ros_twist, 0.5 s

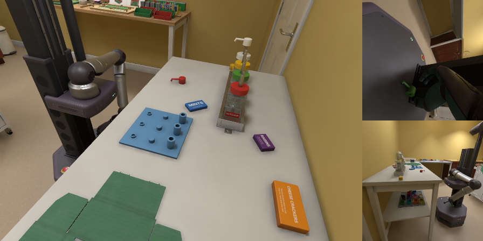R 25 69 333, -53 0 -85, -18 -98 11, 43, tips 15 18 124, 24 76 125, 6 76 125, -10 40 66, -21 39 59. Base. Camera 739 -712 1289, -18 76 -63, 96 28 7

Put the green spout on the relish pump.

twist: {linear: {x: -0.026, y: -0.008, z: -0.038}, angular: {x: 0.10, y: -0.02, z: -0.13}}
gripper: {position: 0.043}
thumb: {thumb_x: 0.000, thumb_y: 0.000, thumb_z: 0.000}
index: {index_x: 0.000, index_y: 0.000, index_z: 0.000}
middle: {middle_x: 0.000, middle_y: 0.000, middle_z: 0.000}
ring: {ring_x: 0.000, ring_y: 0.000, ring_z: 0.000}
little: {little_x: 0.000, little_y: 0.000, little_z: 0.000}
cmd_vel: {linear: {x: 0.000, y: 0.000}, angular: {z: 0.000}}
